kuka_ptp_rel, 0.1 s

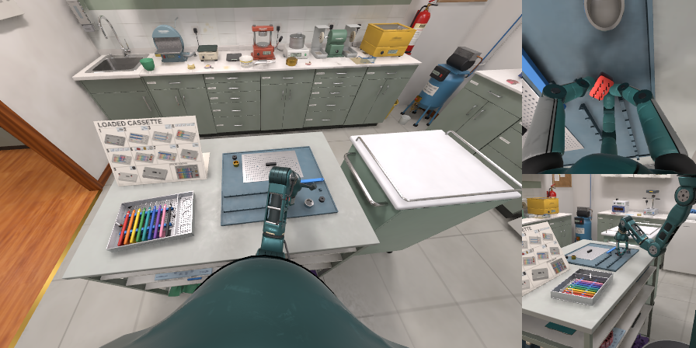R joints 8 19 110 -19 -92 -157, 501 -94 29, 0 0 -100, -79 61 0, 17, tips 0 -33 154, 8 5 153, -8 4 153. Torso joints 664. Base. Camera 106 2 693, 63 2 -78, 3 -100 0

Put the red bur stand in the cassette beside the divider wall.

PTP_REL {A1 -0.16, A2 1.28, A3 1.51, A4 -0.19, A5 -2.67, A6 -0.80}
GRIP(2.5)
SET_middle({middle_x 0.9, middle_y 0.1, middle_z -0.9})
